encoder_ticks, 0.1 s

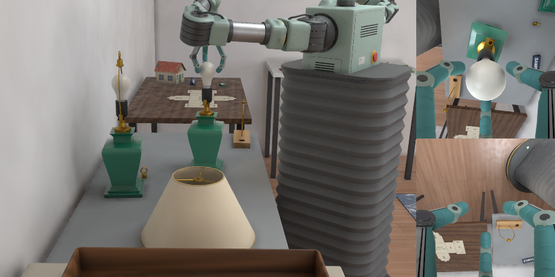R joints 128 85 -94 123 -135 157 61, 291 -429 1172, 0 0 -100, -9 100 0, 56, tips 0 -36 146, 31 18 146, -31 18 146. L joints 95 59 -76 122 -125 131 94, 398 282 1101, 0 0 -100, 23 97 0, 66, tips 0 41 147, 35 -20 146, -36 -20 146. Torso joints 414. Base. Camera -739 1732 1421, 59 -75 -30, -79 -62 1
3506,3010,982,3450,516,3836,2743,56,0,-36,146,31,18,146,-31,18,146,3132,2714,1181,3433,621,3537,3122,66,0,41,147,35,-20,146,-36,-20,146,414,0,0,2048

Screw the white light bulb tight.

3506,3010,982,3450,516,3836,2743,56,0,-36,146,31,18,146,-31,18,146,3086,2706,1242,3432,575,3592,3474,58,0,37,147,32,-18,146,-32,-18,146,414,0,0,2048
